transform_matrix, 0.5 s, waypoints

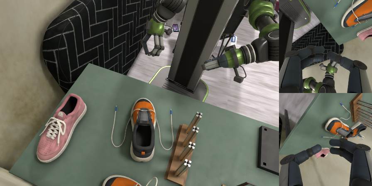R 441 -81 189, 62 16 -77, 33 83 45, 18, tips 0 -18 130, 12 17 131, -12 17 131. L 422 146 244, -4 -63 -78, 88 -39 27, 6, tips 0 12 129, 12 -11 130, -12 -11 130. Base. Camera 983 183 790, -49 -27 -83, -53 84 4
right matrix: -0.711 0.334 0.619 0.441 0.533 0.830 0.164 -0.081 -0.459 0.447 -0.768 0.189; gripper: 0.018; thumb: 0.000 -0.018 0.130; index: 0.012 0.017 0.131; middle: -0.012 0.017 0.131
left matrix: 0.472 0.881 -0.036 0.422 0.676 -0.388 -0.626 0.146 -0.565 0.272 -0.779 0.244; gripper: 0.006; thumb: 0.000 0.012 0.129; index: 0.012 -0.011 0.130; middle: -0.012 -0.011 0.130
base: 0.000 0.000 0.000

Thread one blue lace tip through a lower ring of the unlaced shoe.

right matrix: -0.710 0.334 0.620 0.441 0.534 0.830 0.165 -0.081 -0.459 0.448 -0.767 0.182; thumb: 0.000 -0.018 0.129; index: 0.012 0.017 0.130; middle: -0.012 0.017 0.130
left matrix: 0.473 0.881 -0.036 0.422 0.676 -0.388 -0.626 0.146 -0.565 0.272 -0.779 0.236; thumb: 0.000 0.013 0.129
